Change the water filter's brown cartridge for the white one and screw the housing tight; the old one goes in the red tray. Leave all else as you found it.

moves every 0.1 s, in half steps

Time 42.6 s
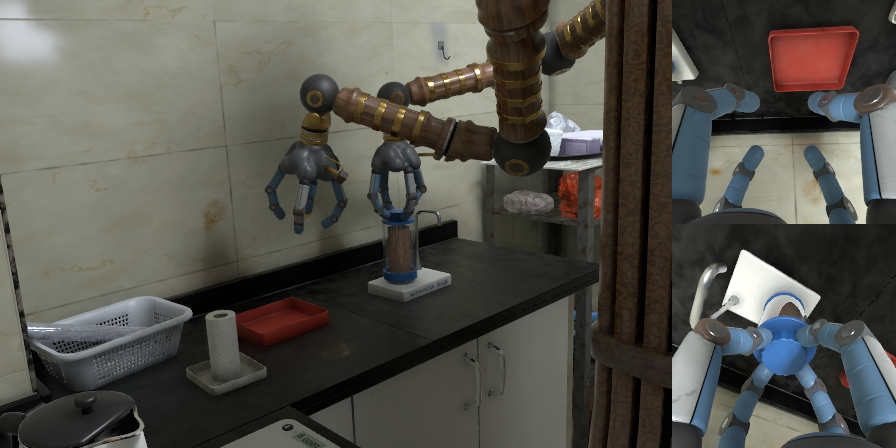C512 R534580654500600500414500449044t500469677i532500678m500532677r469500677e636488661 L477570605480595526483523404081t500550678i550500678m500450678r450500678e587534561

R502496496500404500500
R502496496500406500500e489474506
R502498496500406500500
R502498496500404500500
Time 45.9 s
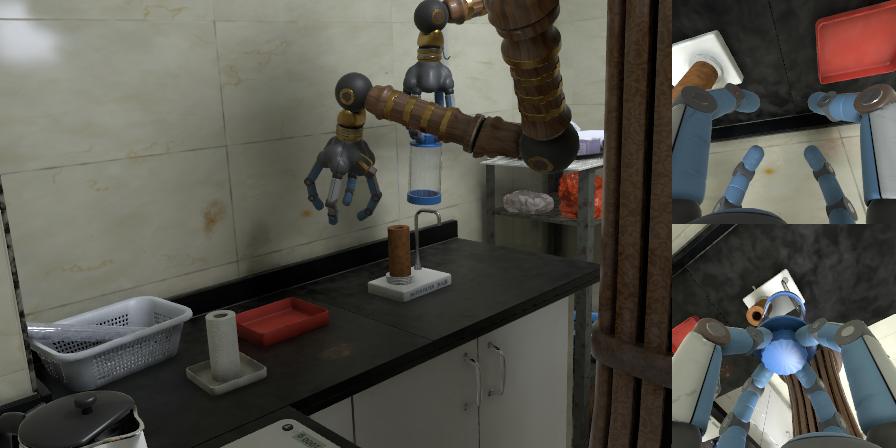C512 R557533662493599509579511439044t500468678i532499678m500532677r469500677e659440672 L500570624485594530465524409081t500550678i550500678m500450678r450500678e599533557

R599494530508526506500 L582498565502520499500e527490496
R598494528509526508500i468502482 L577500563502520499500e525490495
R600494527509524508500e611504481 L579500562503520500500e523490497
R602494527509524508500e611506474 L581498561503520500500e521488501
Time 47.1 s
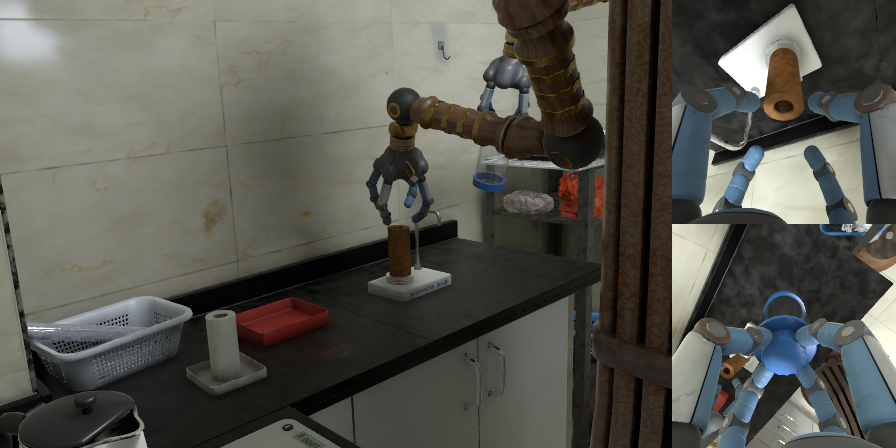C512 R605532678487595528545531416044t500468678i532499678m500532677r469500677e715438657 L534579653494594535441525424081t500550678i550500678m500450678r450500678e608531553

hold
hold
hold
L500518500
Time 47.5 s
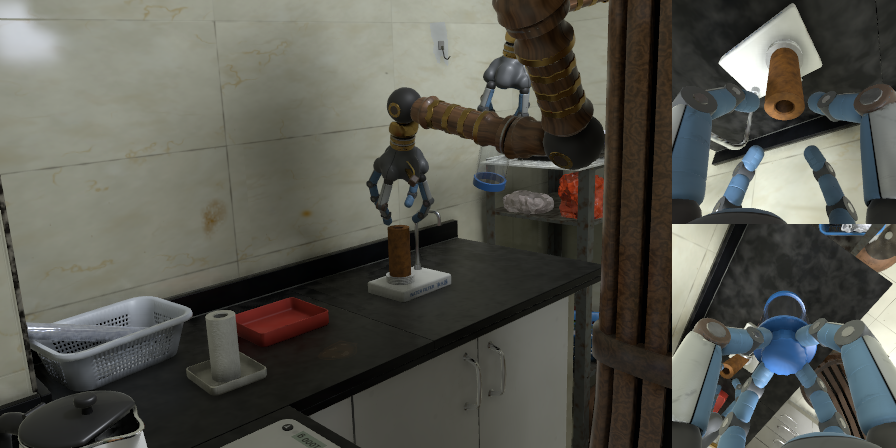C512 R605532678487595528545530416044t500468678i532499678m500532677r469500677e715438657 L534580653494593535441525424081t500550678i550500678m500450678r450500678e608531553

L500542503t500498500i498500500m500502500r502500500
L497562500t500493500i492500500m500508500r508500500e487512490
L499570498t500489500i489500500m500511500r511500500e487514487
L500558497t500489500i489500500m500511500r511500500e488512489
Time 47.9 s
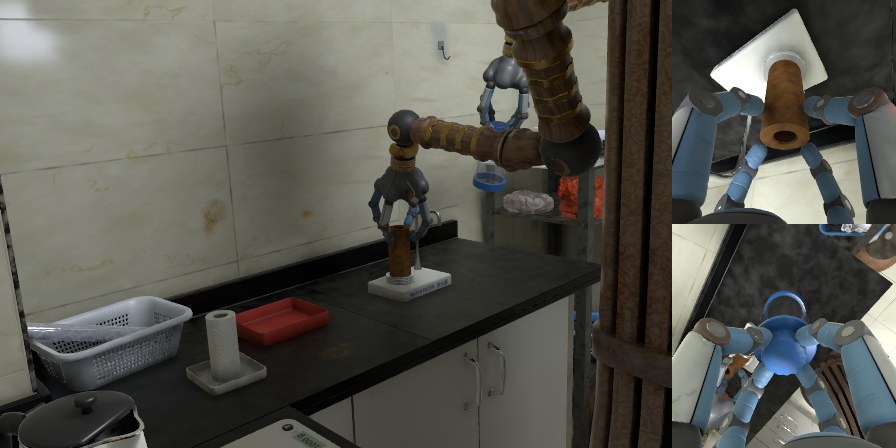C512 R605532678487595528545530416044t500468678i532499678m500532677r469500677e715438658 L534594654495594535441525423064t500542678i542500679m500457679r457500679e606534550

L499538496t500496500i497500500m500503500r503500500e491508495
L499516496t500495498i491500497m500509497r509500497
L500504497t500487495i480500492m500520492r520500492
Lt500479491i470500486m500530486r530500486
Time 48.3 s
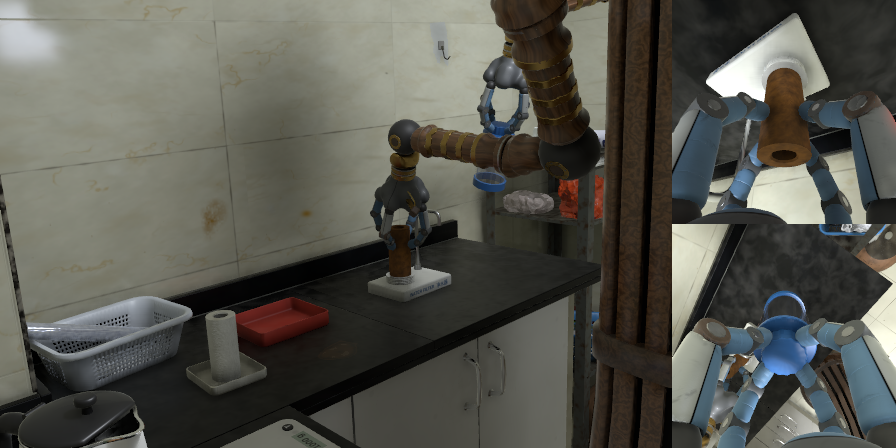C512 R605532678487595528545530416044t500468678i532499678m500532677r469500677e715438657 L534597654494594535441525424052t500536677i536500677m500465677r464500677e605535549

Lt500479490i471500485m500529485r530500485
Lm500528486
Lr528500486
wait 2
L500478497
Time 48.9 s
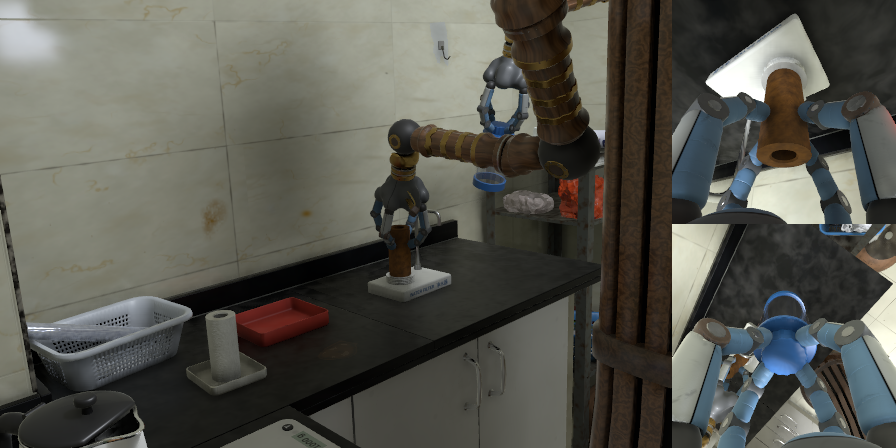C512 R605532678487595528545530416044t500468678i532499678m500532677r469500677e715438657 L534597653495594534441525423050t500535677i535500677m500465677r465500677e605535549

L497456497
L495440494
L486434489503498500500e508482519
L456454469500494500500e497490515
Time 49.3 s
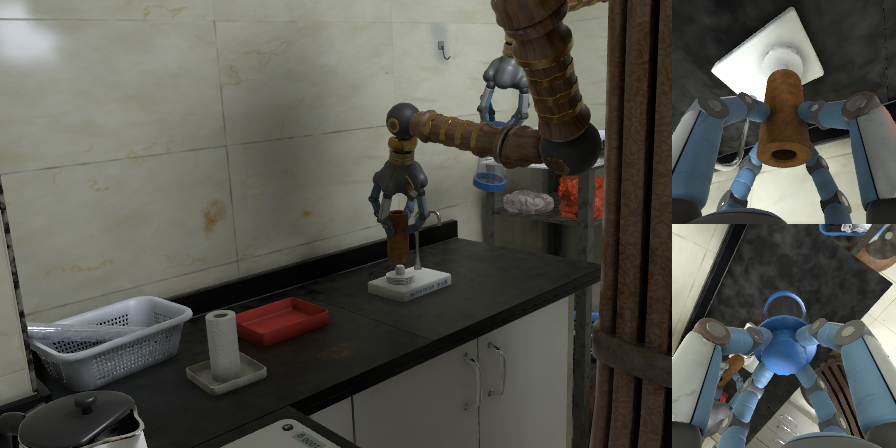C512 R605532678487595528545530416044t500468678i532499678m500532677r469500677e715438657 L533586653494593535441525423050t500535677i535500677m501465677r465500677e607533551

L426482447499490498500e478506511
L411498438499488498500e469514507
L410500437500486500500e469512507
L413500437500486500500e468510508
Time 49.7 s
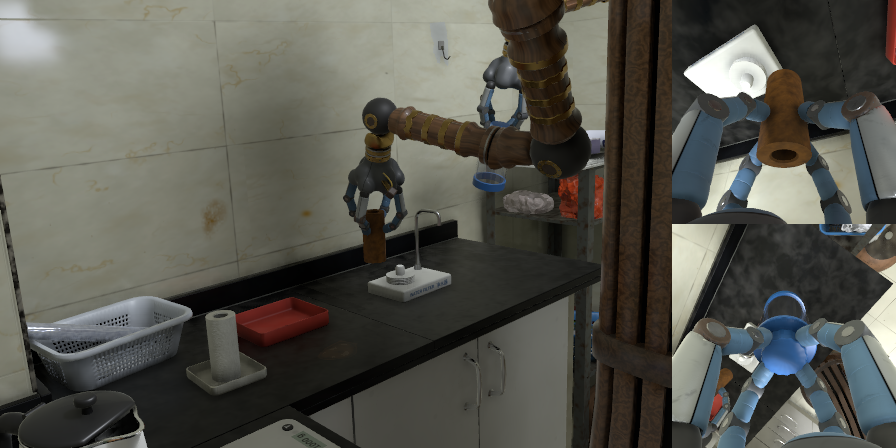C512 R605532678487595528545530416044t500468678i532499678m500532677r469500677e714438658 L515584641492594534448525418050t500535677i535500677m501465677r465500677e601535552

L414500439500488500500e462510510
L413502437497488500500e459508513
L413500437497488500500e457508514
Rt500519491i467503482 L413500437498486501500e457508514
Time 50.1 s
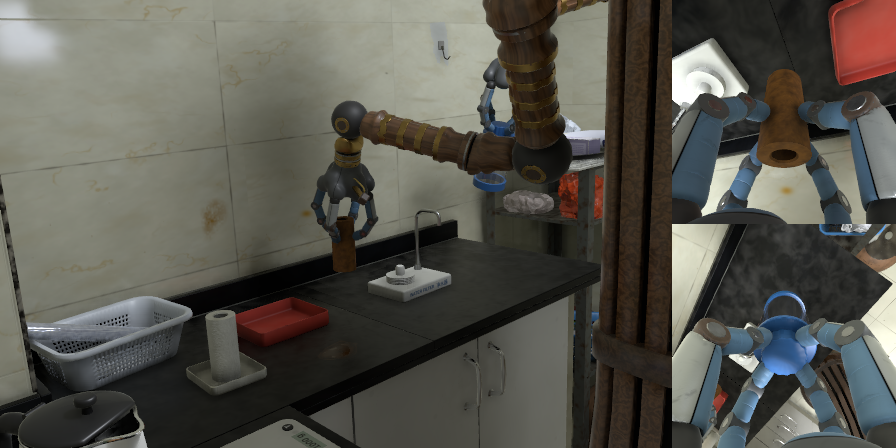C512 R605532678487595528545530416044t500468678i532499678m500532677r469500677e715438657 L496584627489594532456524414050t500535677i535500677m500465677r465500677e593537554

L413500437498486501500e455506514
L413500437500488500500e450504515
L413500437500488500500e447504517
L413500437498486501500e444502517
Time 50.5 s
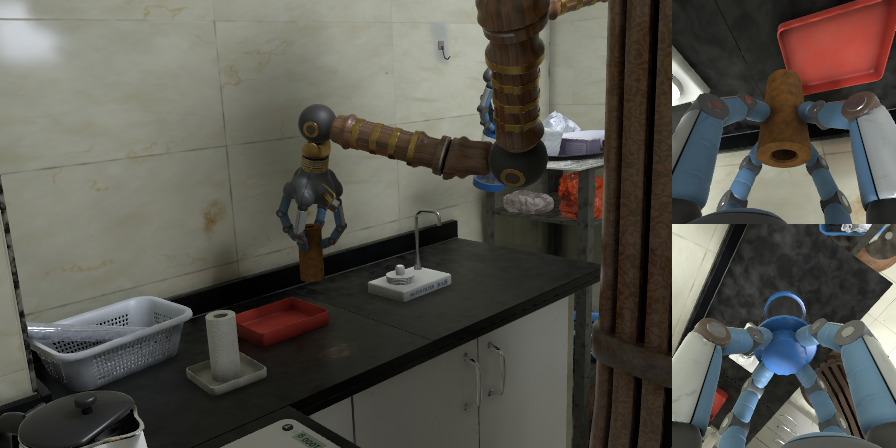C512 R605532678487595528545530416044t500468678i532500678m500532677r469500677e715438657 L477585614486594530465524410050t500535677i535500677m500465677r465500677e582539556

L415504440498486501500e443502516
L423522444500488500500e448504509
L436542454500490500500e456508500
L462548472m498528486e475508492
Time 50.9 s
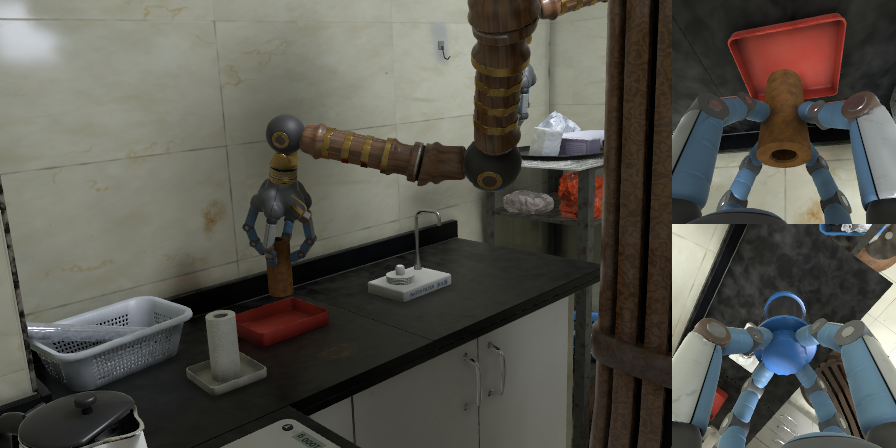C512 R605532678487595528545530416044t500468678i532500678m500532677r469500677e715438657 L460590602484595528473523406050t500535677i535500677m500465677r465500677e571540558

L487542487e491508489
L499524496
hold
hold
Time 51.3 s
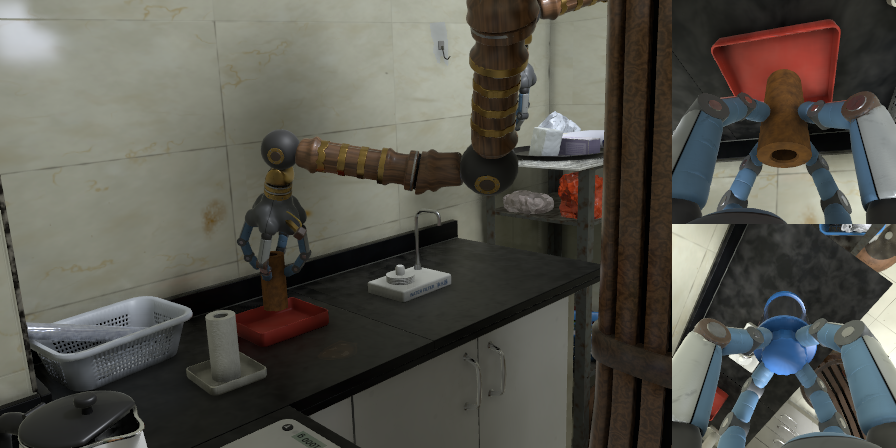C512 R605532678487595528545530416044t500468678i532500678m500532677r469500677e715438657 L458596601484595528474523406050t500535677i535500677m500465677r465500677e570541556

L500498497
L500502497
L500516497
L502530499497500500500
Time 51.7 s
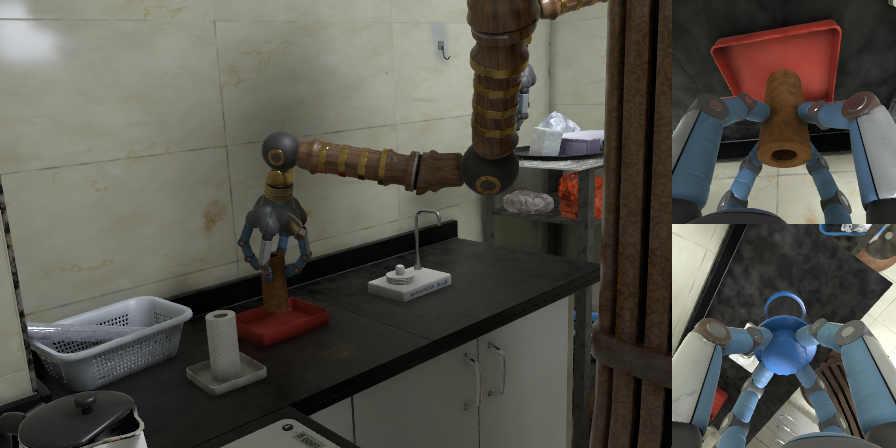C512 R605532678487595528545530416044t500468678i532500678m500532677r469500677e715438657 L458598601484595528474523406050t500535677i535500677m500465677r465501677e570542555

L502540499
L500542497e498504494
L499536496e499502496
L500526497t500485493i478501490m500521491r521500490e497502497
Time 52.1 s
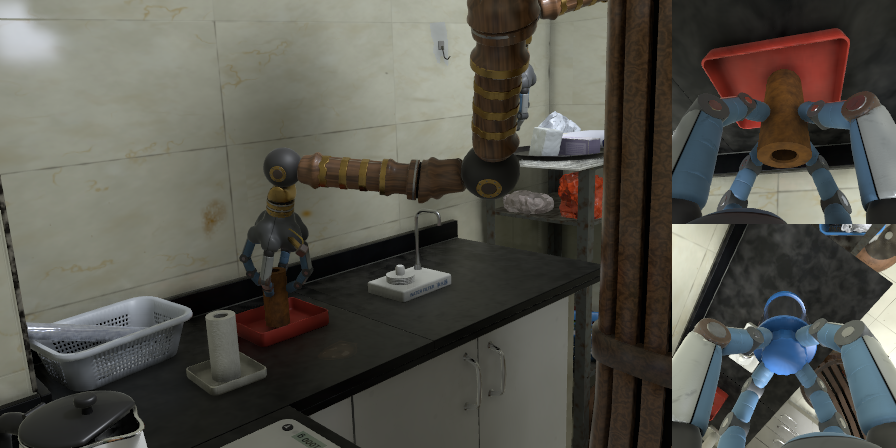C512 R605532678487595528545530416044t500468678i532500678m500532677r469500677e715438657 L458607601484595526474522406050t500535677i535500677m500465677r465501677e570543553

L500516497t500495498i492500497m500507497r508500497
L500506497t500501500i501500500m500499500r499500500
Lt500501500r499500500
Lt500501500i501500500m500499500r499500500
Lt500502500i502500500m500498500r499500500
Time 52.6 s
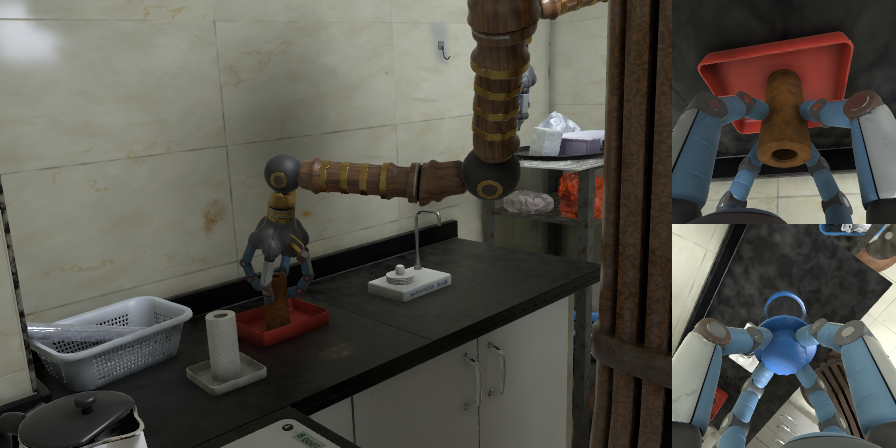C512 R605532678487595528545530416044t500468678i532500678m500532677r469500677e715438657 L458609601484595527474522406055t500538678i537500677m500463677r463501677e570543553

Lt500506500i506500500m500494500r494500500
Lt500512501i513500501m500487501r487500501
Li511500501
Lm500492501
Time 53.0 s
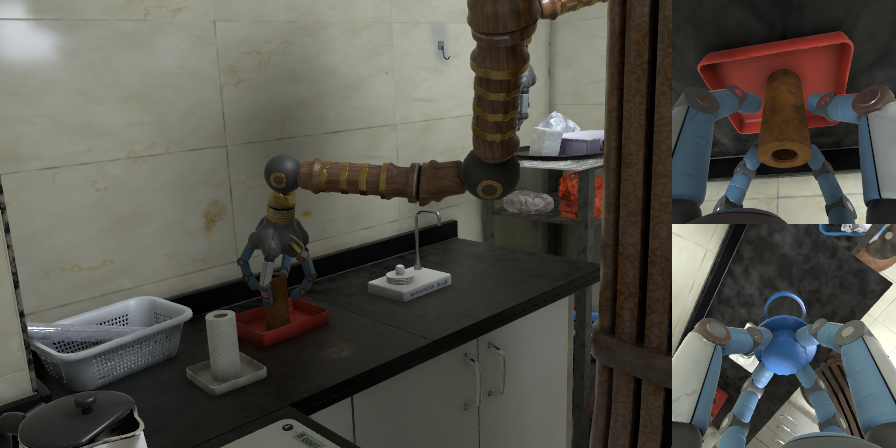C512 R605532678487595528545530416044t500468678i532500678m500532677r469500677e715438657 L458609601484595526474522406078t500549679i549500678m500452678r451501678e570543553

L500496497
L500480497
L500458497
L499432496e499486521
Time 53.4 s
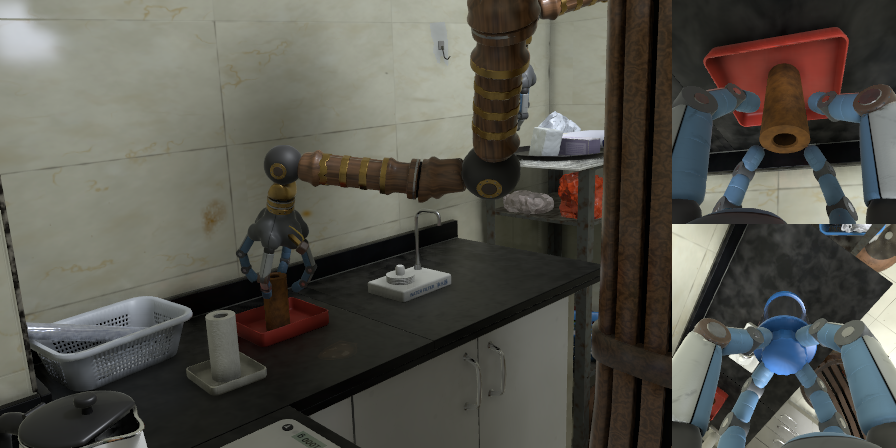C512 R605532678487595528545530416044t500468678i532500678m500532677r469500677e715438657 L458603601483595526474522406081t500550679i550500678m500450678r450501678e570543553

L498416494e498480530
L494418479500494500500i501500500e494482528
L486432457500486500500e494488521
L477460431502478499500e491496508
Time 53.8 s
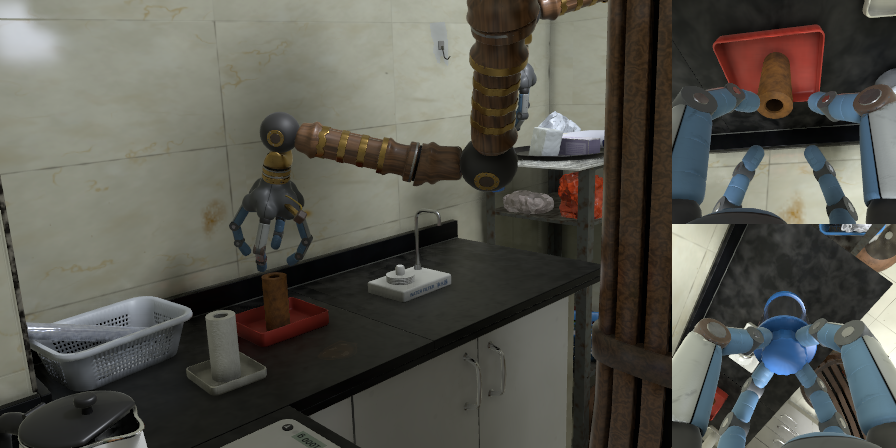C512 R605532678487595527545530416044t500468678i532500678m500532677r469500677e715438657 L456586595481595526480522404081t500550679i550500678m500450678r450501678e570540558

L469488409502472499500e490502498
L466502398500470500500e489504493
L466504398500470500500e486504496
L468504400500468500500e483504498
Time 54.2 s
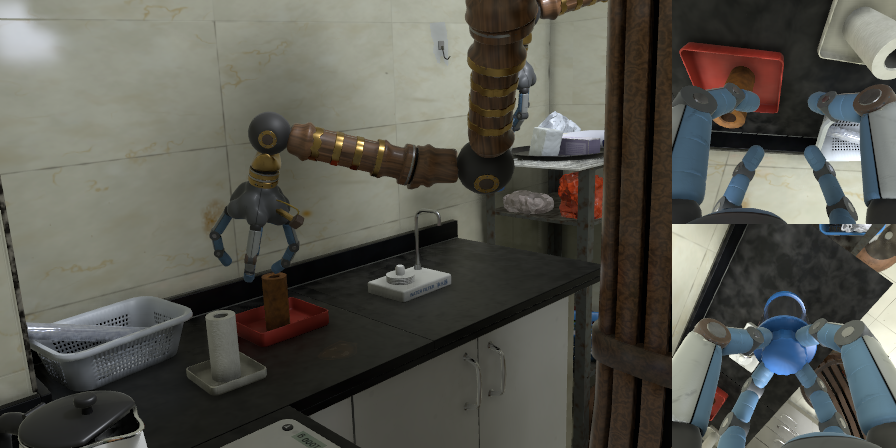C512 R605532678487595528545530416044t500468678i532500678m500532677r469500677e715438657 L450586576477595522500523403081t500550679i551500678m500450678r450501678e568541557

L469504399499468498500e480502498
L470502400499470498500e476502499
L468502400500468500500e472502500
L468504400498468501500e470502501
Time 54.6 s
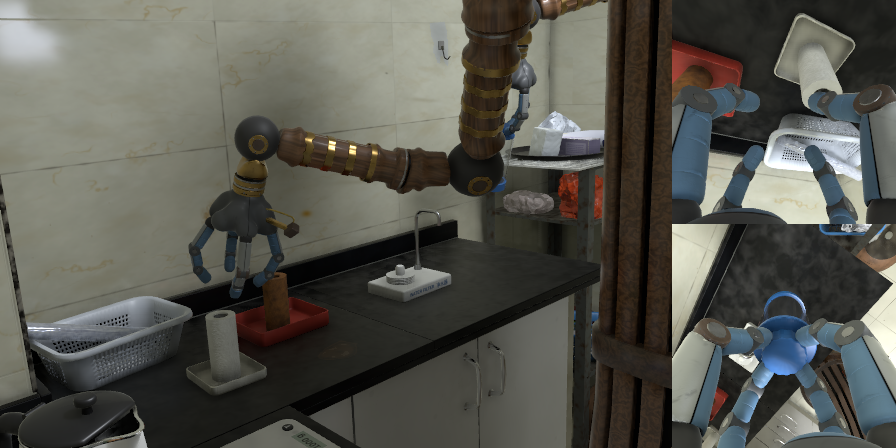C512 R605532678487595528545530416044t500468678i532500678m500532677r469500677e715438657 L442587551472595515526523406081t500550679i551500678m500450678r450501678e563541556

L469504409498472501500e469500500
L480514434500480500500
L488522463500488500500
L495516484
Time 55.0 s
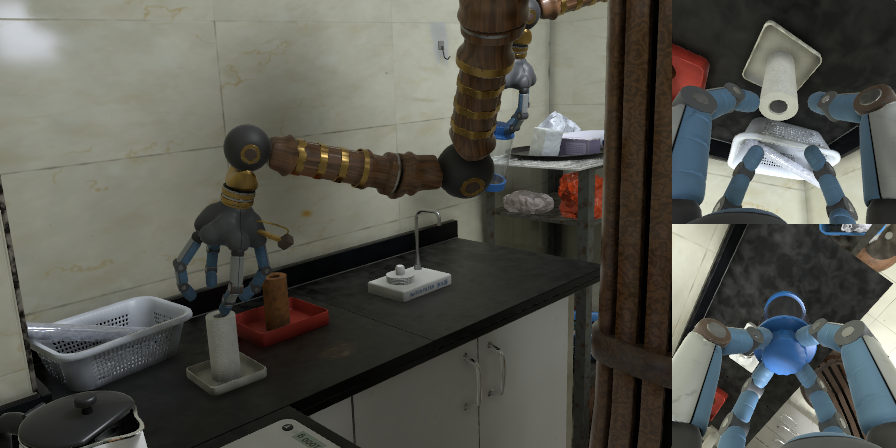C512 R605532678487595528545530416044t500468678i532500678m500532677r469500677e715438657 L438590539471595512538523410081t500550679i551500678m500450678r450501678e558542556

hold
hold
hold
L498518504
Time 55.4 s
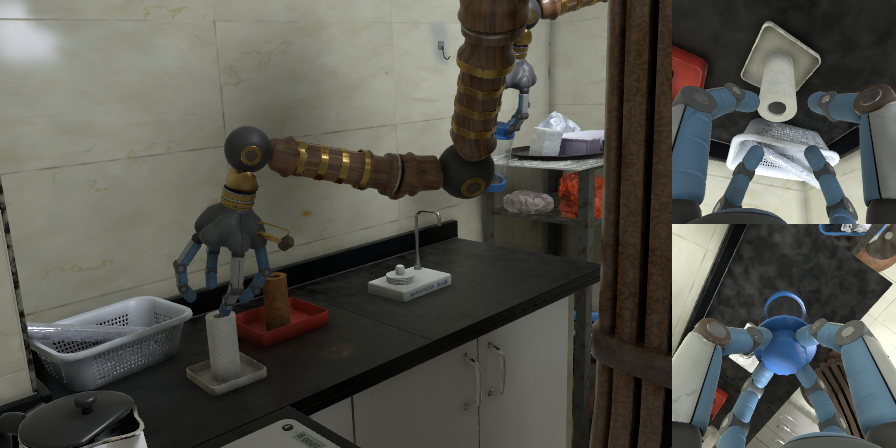C512 R605532678487595528545530416044t500468678i532500678m500532677r469500677e715438657 L438591539470595511538523410081t500550679i551500678m500450678r450501678e558542555

L497540513t500497500i498500500m500502500r502499500
L498562510t500492500i493500500m500507500r507499500
L498574504t500488500i489500500m500511500r511500500e508506491
L500562500t500488500i489500500m500511500r511500500
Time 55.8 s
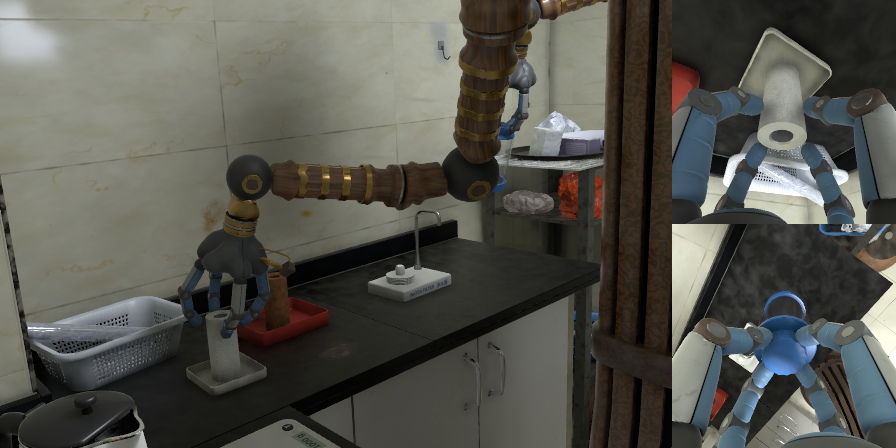C512 R605532678487595528545530416044t500468678i532500678m500532677r469500677e715438657 L438605542471595511538522410063t500541679i543500679m500458678r457500679e560543553

L500540500t500495500i489500500m500510500r511500500
L499520496t500496500i496500500m500504500r504500500
Lt500499500m500501500r504500500
Lt500492497i492500496m500509496r508500496
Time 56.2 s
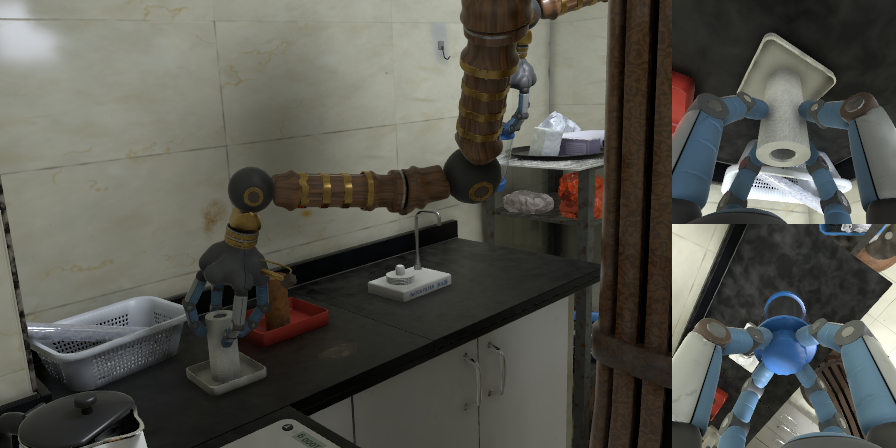C512 R605532678487595528545530416044t500468678i532500678m500532677r469500677e715438657 L438609542470595511538523410055t500536679i538500679m500462679r463500679e561544552

Lt500487494i482500492m500519492r518500492
Lt500484493i479500490m500522490r521500490
Lt500486494i481500492r518500492
Lm500519492
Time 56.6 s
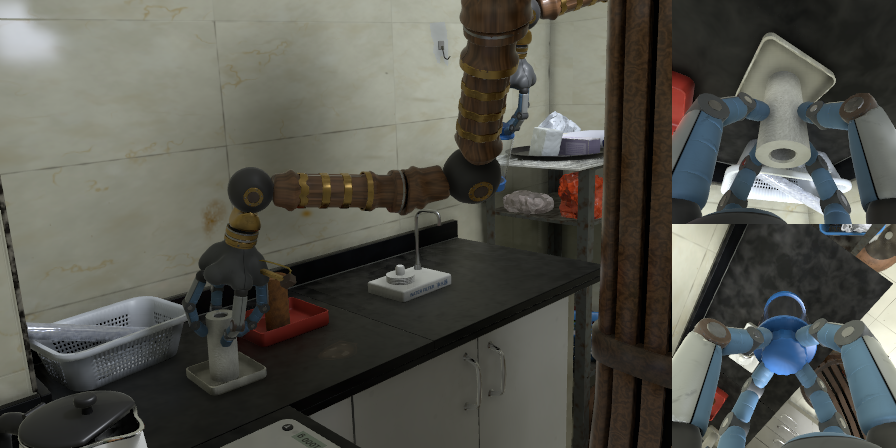C512 R605532678487595528545530416044t500468678i532500678m500532677r469500677e715438657 L438609542470595511538523410051t500535678i536500678m500464678r465500677e561544552

hold
L500496497
L500480497
L500458497
L500432497t500487494e491488518
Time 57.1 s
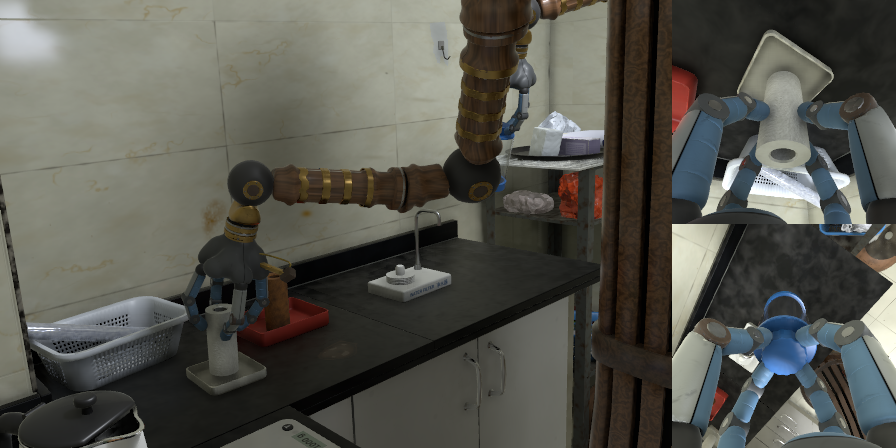C512 R605532678487595528545530416044t500468678i532500678m500532677r469500677e715438657 L438604542470595511538523410051t500535678i536500678m500464678r465500677e561544553

L499410498e483484524
L500400500e479484525
L504398502e479484525
L515404516500502500500e493482526
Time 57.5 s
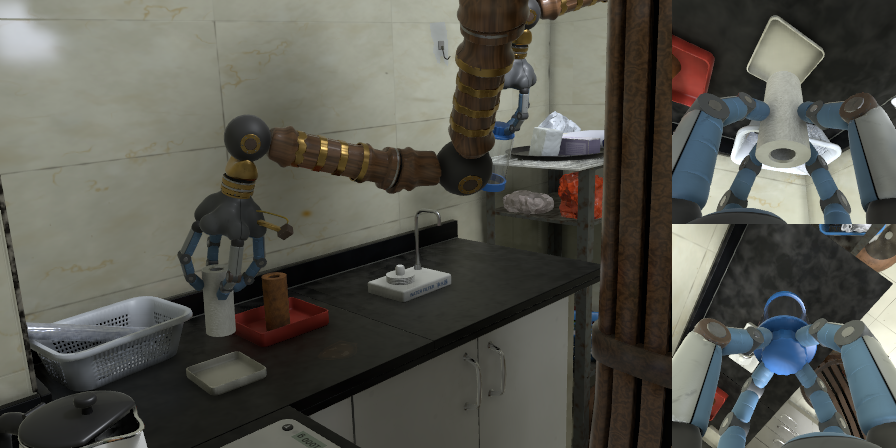C512 R605532678487595528545530416044t500468678i532500678m500532677r469500677e715438657 L438583542470595511538523410051t500535678i536500678m500464678r465500677e557540558

L532418536500506500500e511480527
L550446555499510498500
L562474570499512498500
L568492577502514499500e570490507
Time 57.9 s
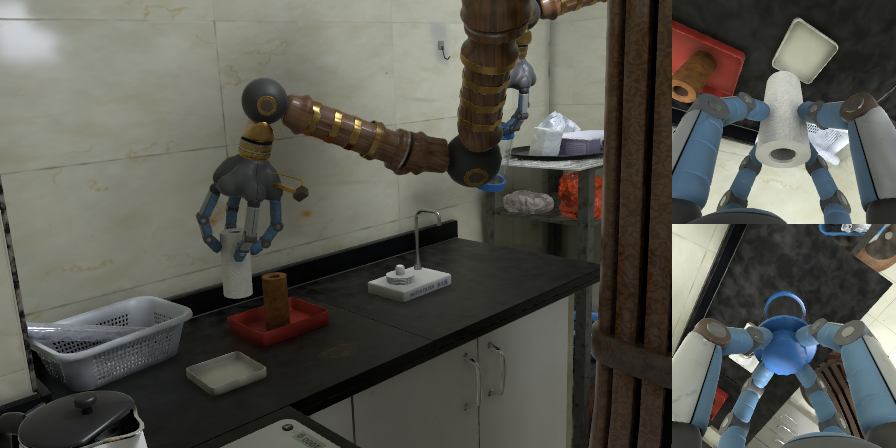C512 R605532678487595528545530416044t500468678i532500678m500532677r469500677e715438657 L448570554471595512532522408051t500535678i536500678m500464678r465500677e565538562

L569498578500514497500e571488504
L569500575500512497500e568486501
L568500577500512497500e567486500
L566500575499514498500e563486498
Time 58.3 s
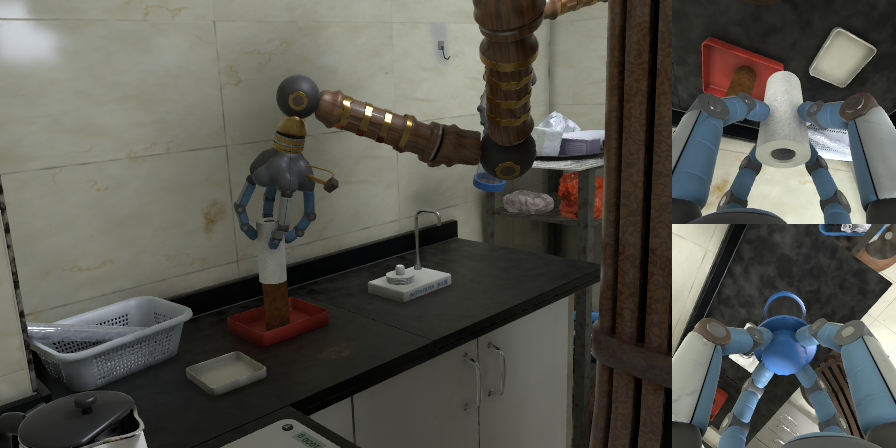C512 R605532678487595528545530416044t500468678i532500678m500532677r469500677e715438657 L464570572473595515524522405051t500535678i536500678m500464678r465500677e582535562

L568500574499514498500e560484495
L569500575500512497500e557484494
L569498575502512499500e553484495
L566498575502514499500e549484496
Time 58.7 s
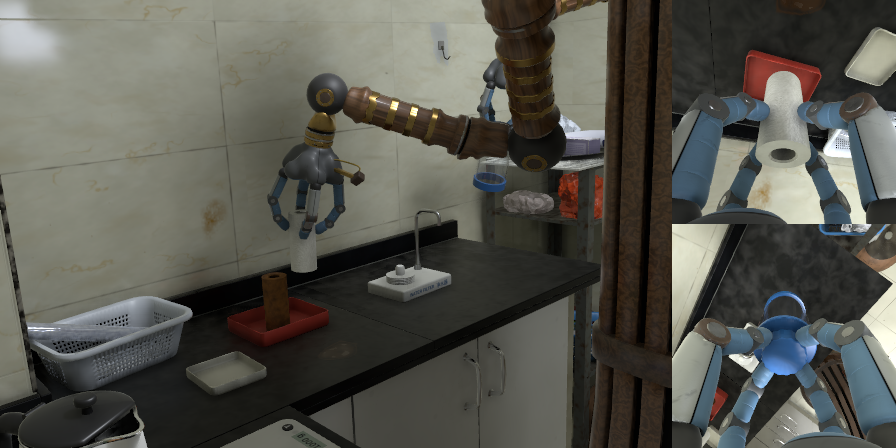C512 R605532678487595528545530416044t500468678i532500678m500532677r469500677e715438657 L479570589475595517514521403051t500535678i536500678m500464678r465500677e595532560

L568500577500514497500e543482496
L568500577500514497500i482501492r517501493e540482496
L568498574502512499500e539482497
L569498575502512499500e537482498
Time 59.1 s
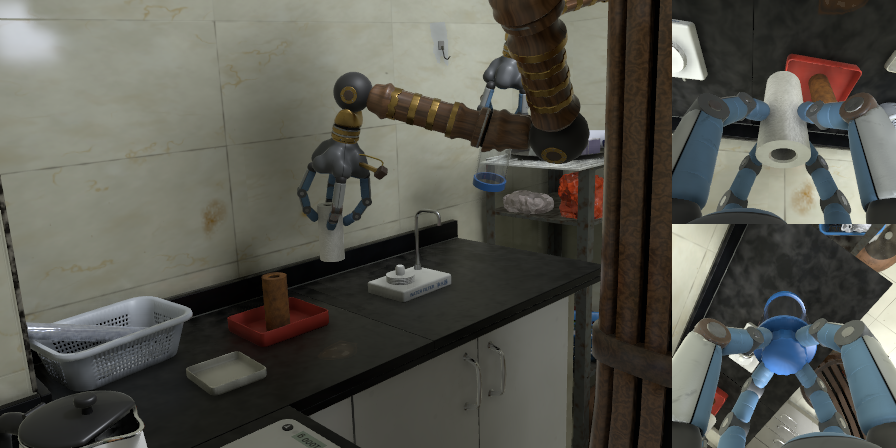C512 R605532678487595528545530416044t500468678i532500678m500532677r469500677e715438657 L494571607478596519505521402051t500535678i536500678m500464678r465500677e605528558

L569498575500514500500e531482500
L568498574499514498500e527482501
L569498575500514497500e524480504
L568498577502512499500e522480505
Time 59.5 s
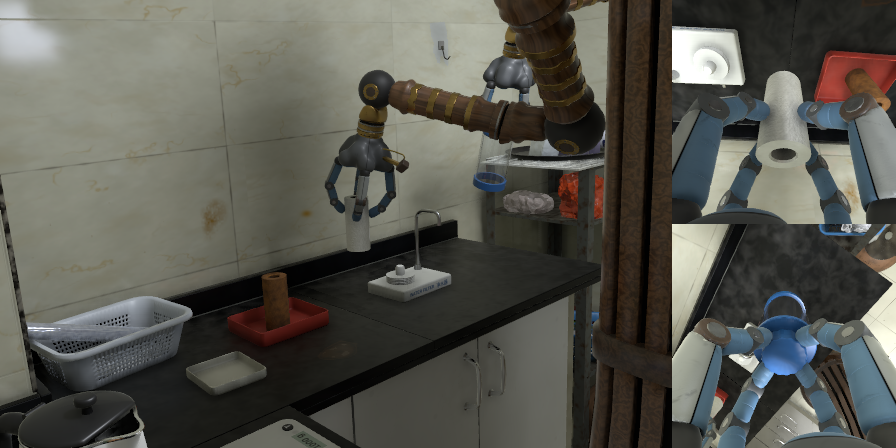C512 R605532678487595528545530416044t500468678i532500678m500532677r469500677e715438657 L509570624480596521495520402051t500535678i536500678m500464678r465500677e611524558

L566498575502512499500e519482508
Ri467504481m500470484r530501484 L568498574502514499500e516480510
L568500574500514500500e512480511
L566504575500514500500e509480514
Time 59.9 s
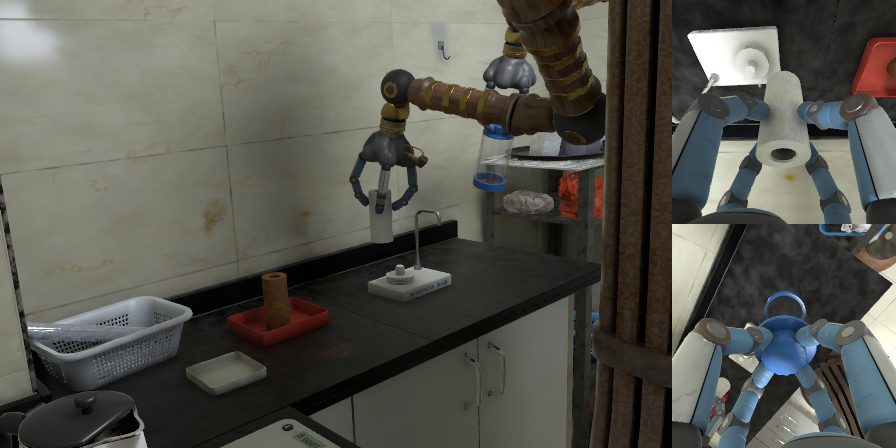C512 R605532678487595528545530416044t500468678i532500678m500532678r469500678e715438658 L522571640482596522487520403051t500535678i536500678m500464678r465500677e615520560

L562514570502512499500e504484512
L542546546502508499500e496502501
L521576519e487520490
Rt500518491i468502482m501470484r530501484 L504574502e484524487
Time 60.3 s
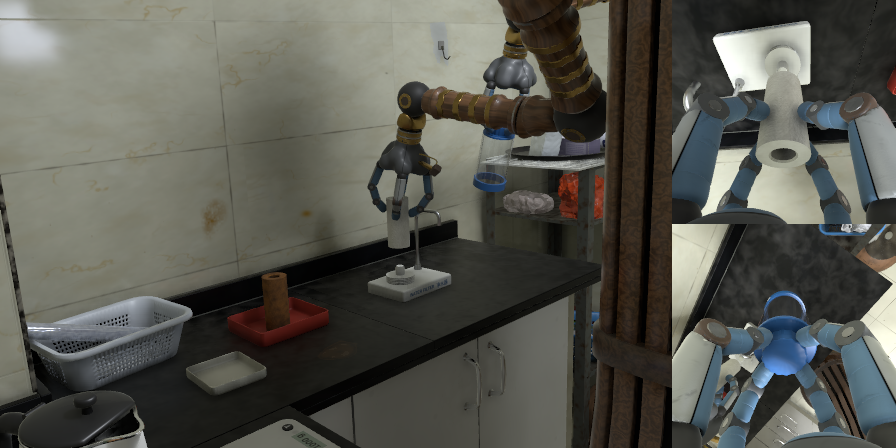C512 R605532678487595528545530416044t500469678i532500678m500532678r469500678e714438658 L534578653484596523480519404051t500535678i536500678m500464678r465500677e615520560

L500550497e488516492
L498524494
hold
hold
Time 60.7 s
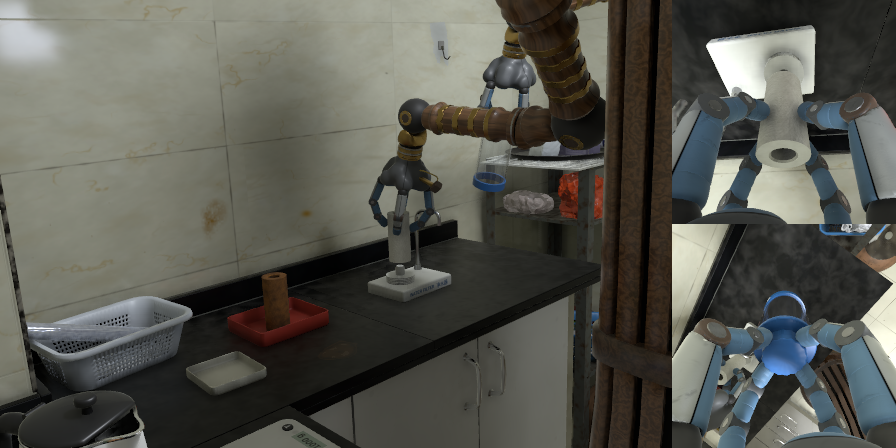C512 R605532678487595528545530416044t500469678i532500678m500532678r469500678e715438658 L534588653484596523480520404051t500535678i536500678m500464678r465500677e614522558

hold
hold
L497512497
L499524498
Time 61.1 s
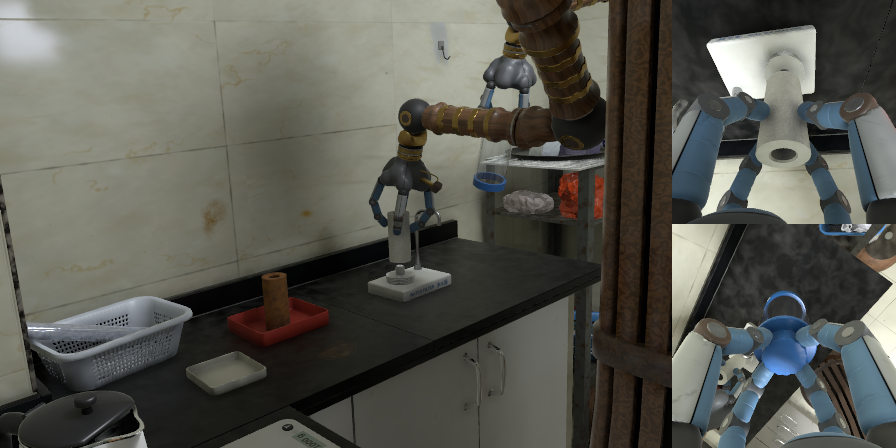C512 R605532678487595528545530416044t500469678i532500678m500532678r469500678e714438658 L534588654484596523479520404051t500535678i536500678m500464678r465500677e613523558

L499528498
L499528496
L499526496
L500522497t500489495i486501494m499514494r512501495
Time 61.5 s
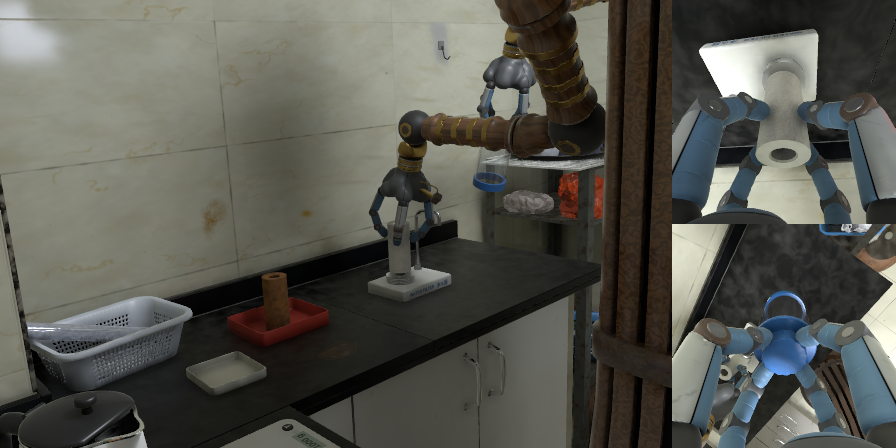C512 R605532678487595528545530416044t500469678i532500678m500532678r469500678e715438658 L534595654484596523480520404051t500535678i536500678m500465678r465500677e612525557

L500516497500500500500t500496499i495500499m500505499r504500499
L499508496t500501500i501500500m500499500r499500500
Lt500501500i501500500m500499500r499500500
Lt500502500i502500500m500498500r499500500
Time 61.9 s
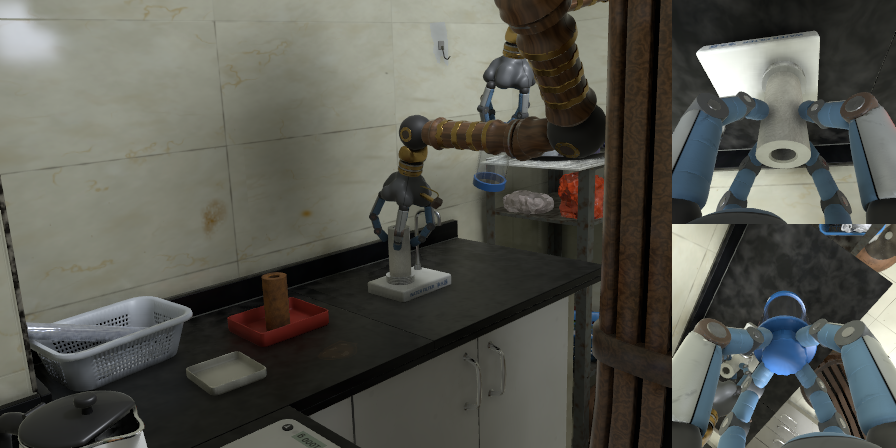C512 R605532678487595528545530416044t500469678i532500678m500532678r469500678e715438658 L534597654484596523479520404054t500536679i537500678m500462678r463500678e611526556

Rm502470484 Lt500502500i502500500m500498500r498500500
Lt500507500i506500500m500494500r494500500
Lt500512500i512500500m500489500r488500500
Lt500511500r489500500
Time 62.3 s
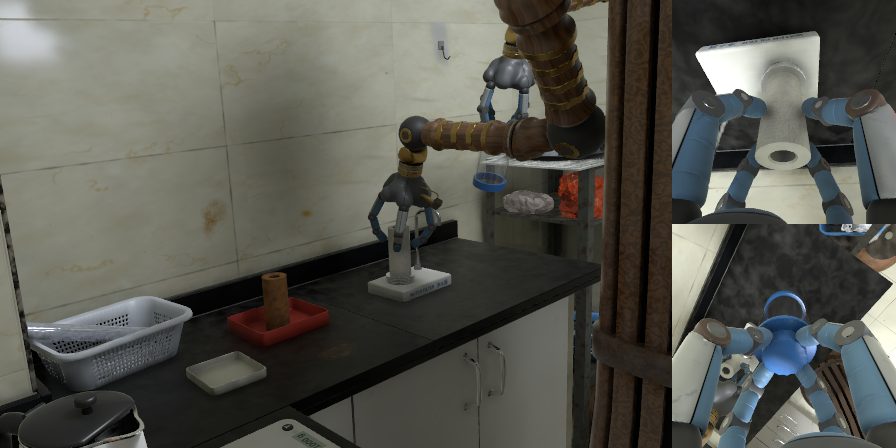C512 R605532678487595528545530416044t500469678i532500678m500532678r469500678e714438658 L534598654484596523480520404067t500544679i543500678m500457678r458500678e611526556

Li507500501m500493501r492500501
Li503500501
L499490498
L499470498t500501500m500499500r499500500e507486512
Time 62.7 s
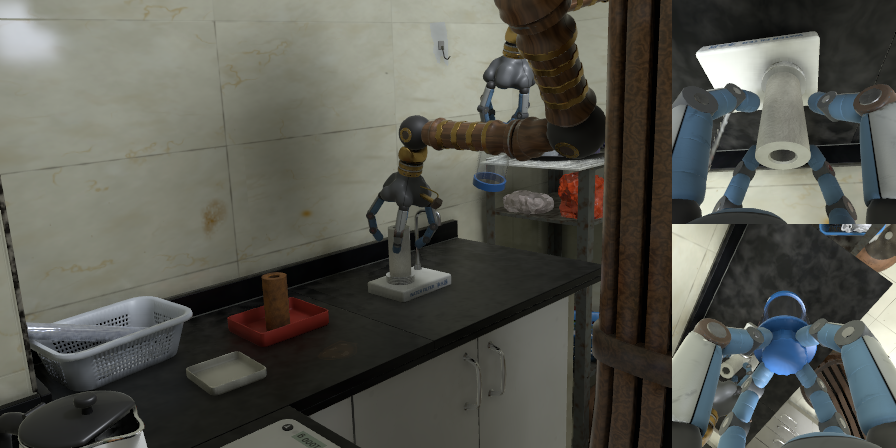C512 R605532678487595528545530416044t500469678i532500678m500532678r469500678e715438658 L534598654484596523480520404080t500550679i550500679m500450679r450500679e611526556

L500446497e514478517
L502426496e515474519
L496412495e513470523
L491404492e511468527
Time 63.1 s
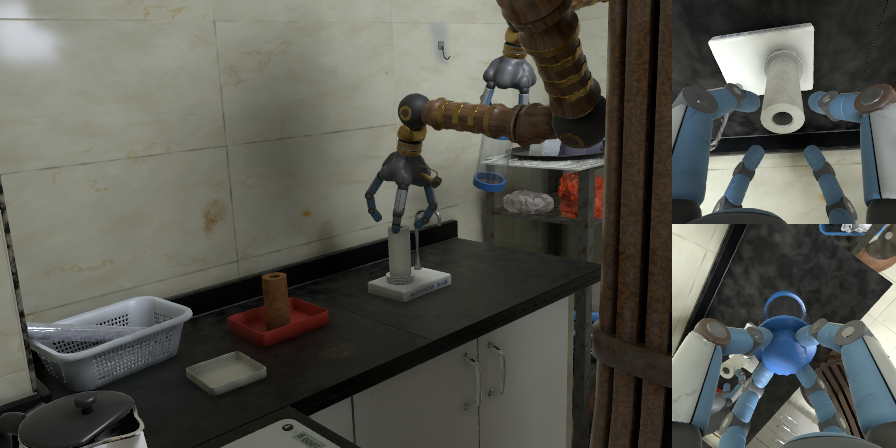C512 R605532678487595528545530416044t500469678i532500678m500532678r469500678e715438658 L534582654484596524479520404082t500551679i550500679m500450679r450500679e615521559

R489498493500498500500 L474418477e503476523
R470498488499494498500 L448448455501498502500e490496513
R444498479496488495500 L425478437e480512504
R416498470494480492500 L418494430501498502500e470520501
